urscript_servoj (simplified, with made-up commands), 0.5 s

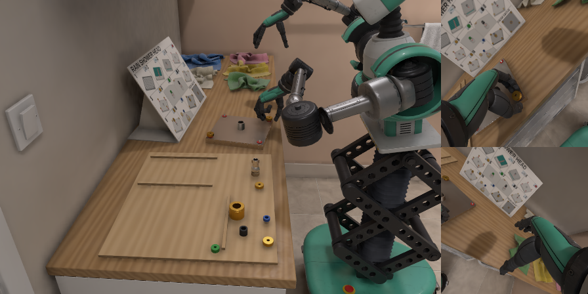R joints 75 99 -35 131 -88 81 -143, 400 -328 239, 0 0 -100, 100 0 0, 96, tips 15 -12 123, 21 106 124, 4 106 125, -13 107 122, -28 104 102. L joints 82 17 -84 119 39 -92 79, 403 -91 35, -1 -1 -100, -96 29 0, 32, tips 15 -24 124, 24 -71 126, 6 -70 125, -10 -41 66, -21 -39 59. Torso joints 211. Base. Camera 446 1185 625, 10 -87 -49, -100 -10 -3
right: servoj([1.3088, 1.7240, -0.6066, 2.2928, -1.5343, 1.4054, -2.5017])
right: rq_move(0)
right: set_thumb([0.015, -0.012, 0.123])
right: set_index([0.021, 0.106, 0.124])
right: set_middle([0.004, 0.106, 0.125])
right: set_ring([-0.013, 0.107, 0.122])
right: set_little([-0.028, 0.104, 0.102])
left: servoj([1.4227, 0.3053, -1.4671, 2.0694, 0.6759, -1.5992, 1.3757])
left: rq_move(170)
left: set_thumb([0.015, -0.024, 0.124])
left: set_index([0.024, -0.071, 0.126])
left: set_middle([0.006, -0.070, 0.125])
left: set_ring([-0.010, -0.041, 0.066])
left: set_little([-0.021, -0.039, 0.059])
set_torso([0.211])
set_base([0.000, 0.000, 0.0000])

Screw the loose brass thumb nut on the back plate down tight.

left: servoj([1.4232, 0.3054, -1.4674, 2.0690, 0.6765, -1.5984, 1.3739])
left: rq_move(180)
left: set_thumb([0.015, -0.025, 0.125])
left: set_index([0.024, -0.068, 0.125])
left: set_middle([0.006, -0.068, 0.125])
left: set_ring([-0.010, -0.040, 0.066])
left: set_little([-0.021, -0.039, 0.060])
